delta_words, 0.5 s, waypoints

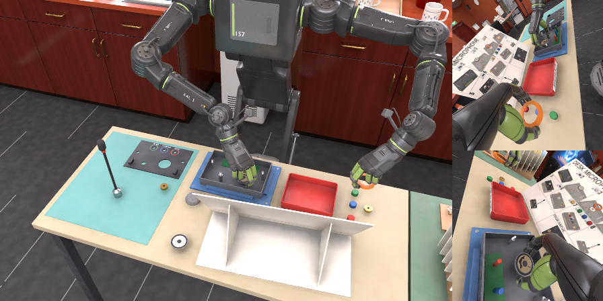R 36 948 860, 0 100 0, 55 0 -84, 49, tips 15 15 125, 24 79 126, 6 78 126, -10 40 66, -21 39 59. L 401 890 784, 0 100 0, 94 0 33, 51, tips 16 -12 124, 23 -78 125, 6 -78 126, -10 -43 56, -22 -42 51. Base. Camera 1789, -1 69 72, 100 2 0

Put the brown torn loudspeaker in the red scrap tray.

R right 1 away 1 tipaway 0 close 19t501513498i499492499m500493498r500500497l500500498 L close 15t501485498i499508499m500507498r500501500l501500500 B500500500
